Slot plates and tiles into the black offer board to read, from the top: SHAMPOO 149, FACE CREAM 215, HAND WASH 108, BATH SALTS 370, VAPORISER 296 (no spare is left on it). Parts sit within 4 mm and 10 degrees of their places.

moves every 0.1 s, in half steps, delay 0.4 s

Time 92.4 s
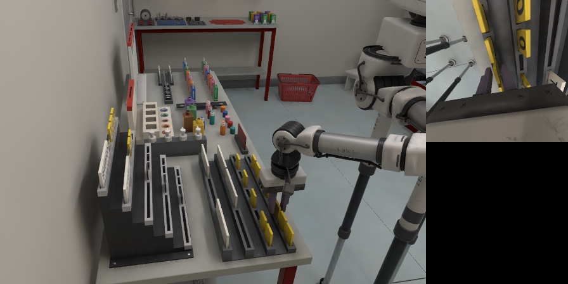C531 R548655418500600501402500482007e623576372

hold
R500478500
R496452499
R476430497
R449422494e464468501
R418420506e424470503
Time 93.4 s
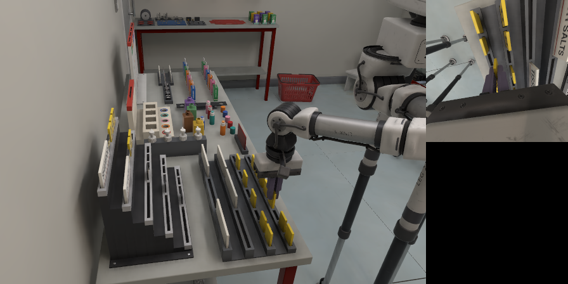C531 R539638418500600501402500483005e616569372

R382450555
R383452559
R381454559
R380458561
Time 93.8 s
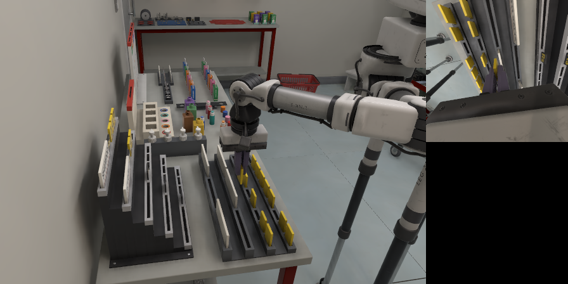C531 R515625428501600501402501483005e590563378

R380462561
R378464560
R377466558
R374470554
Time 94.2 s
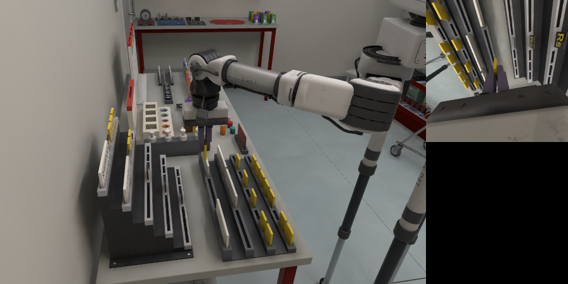C531 R491615440501600502401501483005e566560390

R376476549
R384484535
R400496519
R425512504
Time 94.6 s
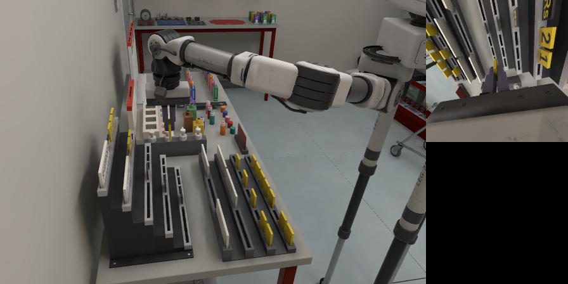C531 R466608453501600502401501483005e546559411

R451526495
R476528490
R492526493
R499518496
